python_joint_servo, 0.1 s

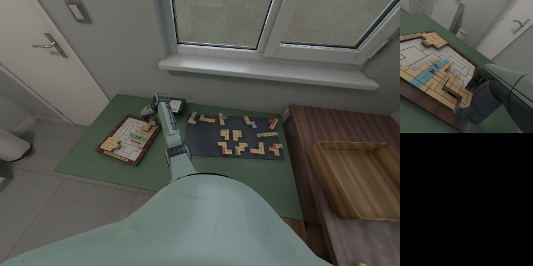R joints -28 40 65 28 -80 -48, 644 416 59, -1 1 -100, 22 98 0, 33, tips 20 21 149, 21 91 150, 8 54 75, -13 52 68. Torso joints 544. Base. Camera 102 10 781, 57 7 -82, 13 -99 0
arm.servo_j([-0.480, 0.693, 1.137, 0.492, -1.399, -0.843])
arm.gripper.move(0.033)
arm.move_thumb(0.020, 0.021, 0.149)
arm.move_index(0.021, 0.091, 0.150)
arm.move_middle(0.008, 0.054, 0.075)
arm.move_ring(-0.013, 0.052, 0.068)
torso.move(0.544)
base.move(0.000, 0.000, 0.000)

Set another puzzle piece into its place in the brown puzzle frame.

arm.servo_j([-0.480, 0.693, 1.116, 0.493, -1.384, -0.841])
arm.gripper.move(0.017)
arm.move_thumb(0.022, 0.044, 0.145)
arm.move_index(0.023, 0.068, 0.146)
arm.move_middle(0.008, 0.055, 0.075)
